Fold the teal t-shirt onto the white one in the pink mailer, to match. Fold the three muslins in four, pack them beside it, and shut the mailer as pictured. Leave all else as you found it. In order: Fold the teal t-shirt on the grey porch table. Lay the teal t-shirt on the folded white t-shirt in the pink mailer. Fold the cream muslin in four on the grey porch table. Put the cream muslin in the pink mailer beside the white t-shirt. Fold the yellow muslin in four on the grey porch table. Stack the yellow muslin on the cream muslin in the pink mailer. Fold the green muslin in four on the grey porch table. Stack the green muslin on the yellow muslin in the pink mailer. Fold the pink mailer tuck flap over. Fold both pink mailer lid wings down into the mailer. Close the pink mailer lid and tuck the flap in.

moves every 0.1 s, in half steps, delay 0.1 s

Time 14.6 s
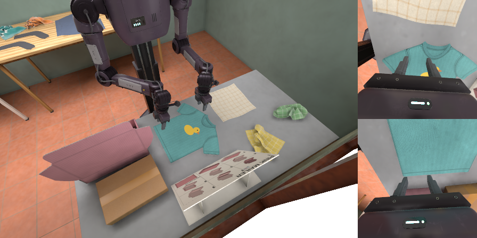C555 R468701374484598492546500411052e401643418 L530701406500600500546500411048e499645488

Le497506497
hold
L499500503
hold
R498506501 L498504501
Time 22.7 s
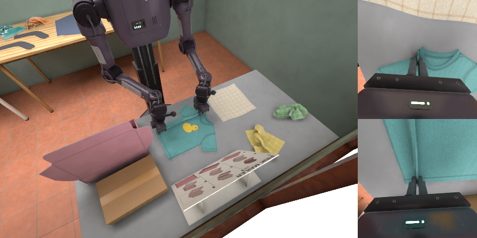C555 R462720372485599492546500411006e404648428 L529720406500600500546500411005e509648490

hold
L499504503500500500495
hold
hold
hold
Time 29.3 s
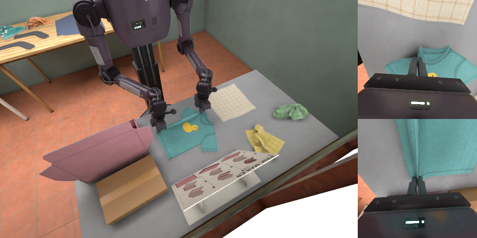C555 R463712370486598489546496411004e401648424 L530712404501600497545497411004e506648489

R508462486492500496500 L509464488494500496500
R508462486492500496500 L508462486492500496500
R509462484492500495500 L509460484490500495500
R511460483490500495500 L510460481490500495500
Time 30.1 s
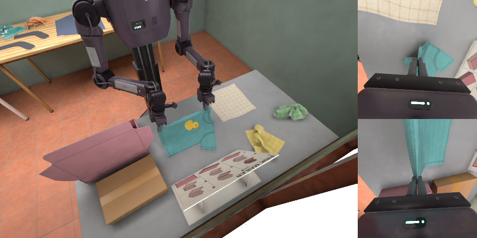C555 R468695362493597477545482412004e396645415 L535695397507599485545483412004e504649487

R509472488490500495500 L509472488492498495500
R507478489492500496500 L507478489492498496500
R505484492495500498500 L506484494495500498500
R501490497 L501492497
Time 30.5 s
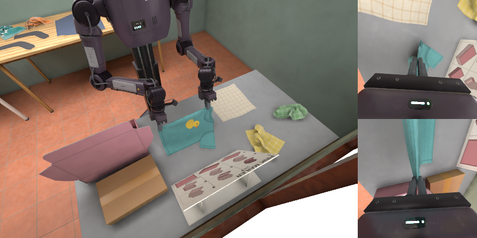C555 R470689359496595471544475414004e395644411 L537688394511597478544476414004e505648488

R498496501
R498500501 L499498503
hold
hold
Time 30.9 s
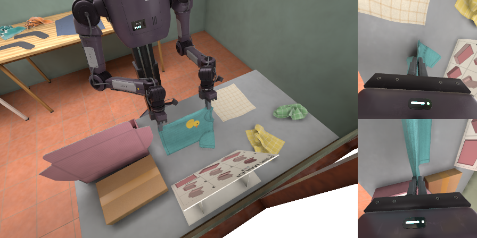C555 R470688358496595470544474414004e395644410 L537687393511597477544475414004e505648487

hold
hold
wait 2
R495504510495500498500 L497506510494500496500
R492510518490500495500 L494510517489500493500
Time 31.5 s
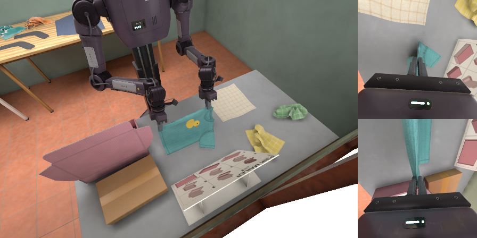C555 R470688359497595469544474414004e395644410 L537687393512597477544474414004e505648487

R488514526486500492500 L488514526485500495500
R487516528485500493500 L487516528485500495500
R487518528486500492500 L487518528487500494500e562474571
R487520524487500494500 L488518526487500494500e566468563
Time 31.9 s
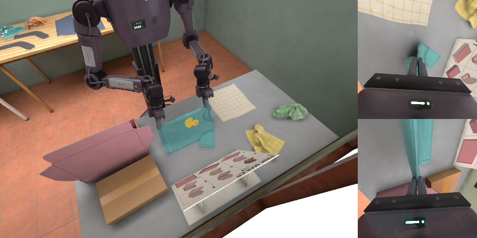C555 R468691364501592460543463417004e388643412 L535691399517593468543464417004e515646502

R489520523490500495500 L487520524490500495500
R489518523492500495500 L489520523490500495500
R489520523492502495500 L489520523490502495500
R489520523490500497500 L489520523492502496500
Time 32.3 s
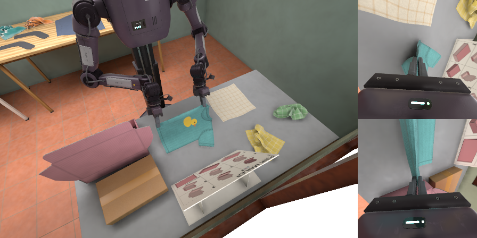C555 R465696369505588454541456420004e382643415 L533696403520590460541456420004e529639513

R489520521492500496500 L489520521492500496500
R488522519492500496500 L490520519492500496500
R490522521492500496500 L490520521492500496500
R490522521492500496500 L491522522494500496500
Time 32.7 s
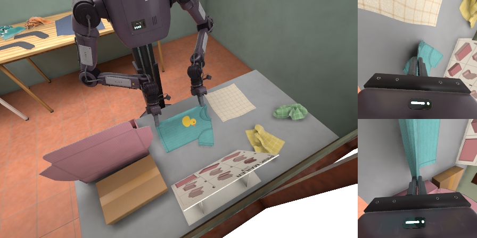C555 R463701373507585448540450423004e379642417 L530700408522587455539450423004e539632517

R490524521495500498500 L491522522494500496500
R490522521495500498500 L490522521494500496500
R490522521494500496500 L490522521495500498500
R489522521495500498500 L490522521495500498500
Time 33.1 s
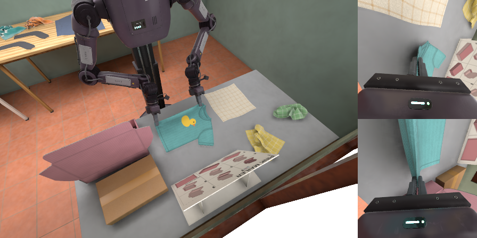C555 R461706378509583445538446425004e377642420 L528706412524584452538446425004e542629519

R489522521495500498500 L489522521495500498500
R489522521495500498500 L490522521495500498500
R489522523495500498500 L489522523494500496500
R489522523494500496500 L488524526494500496500
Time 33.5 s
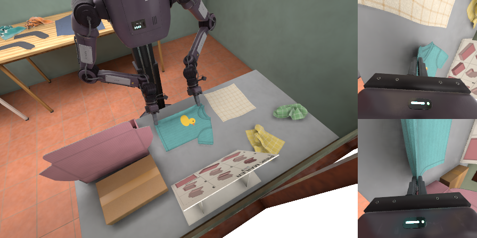C555 R459711382511581442537443427004e375642424 L526710417526582449537443427003e542629520

R488524526495500498500 L488524526495500498500
R488522526495500498500e498500507 L488522526495500498500
R490518521 L490518521
R490514514497500499500 L491514516497500499500
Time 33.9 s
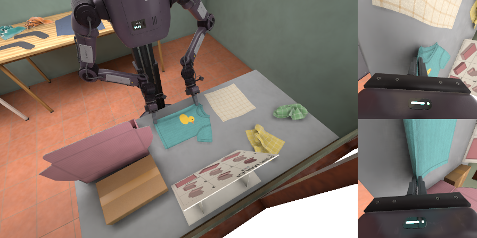C555 R457716387513578439536439429004e374642426 L524716422527579446536439429003e540629522

hold
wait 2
L500500500
hold
R500500500
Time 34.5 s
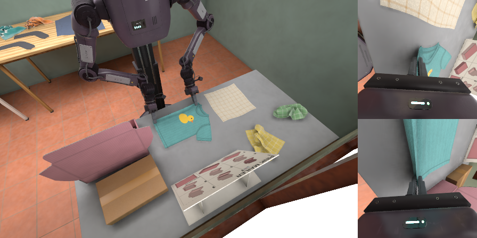C555 R456717389513578439536439430004e374642427 L523717424528579445536439430003e539629522

hold
hold
R500500500500500500514 L500500500500500500514
hold
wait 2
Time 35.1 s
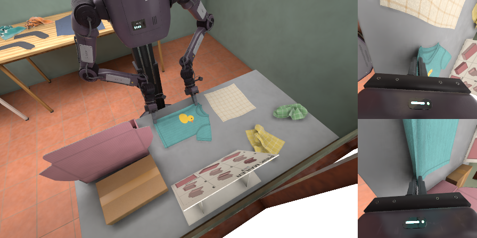C555 R456717389513578439536439430004e374642427 L523717423528579445536439429003e539629522

hold
hold
hold
R498500501
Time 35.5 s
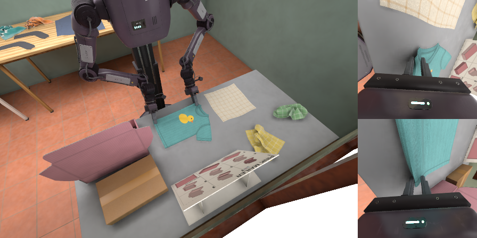C555 R456717389513578439536439430018e374642427 L523717424528579445536439430017e539629522

hold
L498498501
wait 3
R495494508500500500503 L495496510500500500503
R492490518500500500504 L492490518500500500504
R487486524 L487486524
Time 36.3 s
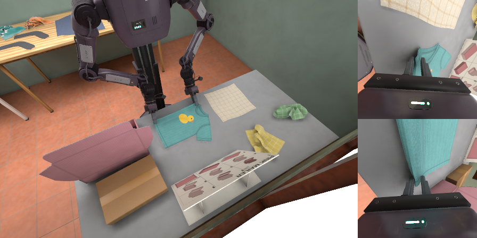C555 R456717389513578439536439430018e374642427 L523717424528579445536439430017e539629523

R486484526498500501506 L486486526500498500506
R489488521 L489486521
R493492515 L493490515
R495496508 L495496508
